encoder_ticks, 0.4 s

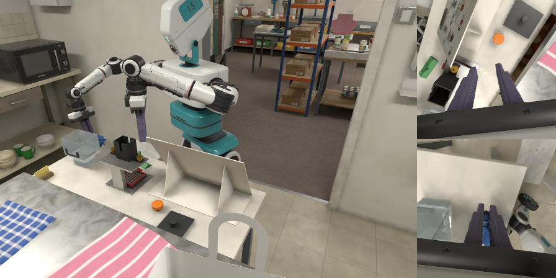R joints 97 58 -113 79 -68 75 -96, 489 -358 66, -9 22 -97, -93 -37 0, 11. L joints 111 42 -84 89 -74 110 -161, 470 229 317, 0 0 -100, 53 85 0, 36. Torso joints 318. Base. Camera 889 1083 810, -57 -66 -48, -76 66 0
3155,2703,759,2946,1270,2899,952,11,3306,2529,1092,3065,1205,3294,213,36,318,0,0,2048

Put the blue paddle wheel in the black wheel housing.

3277,2739,745,3146,1271,2934,1121,0,3307,2528,1093,3063,1206,3296,212,36,317,0,0,2048
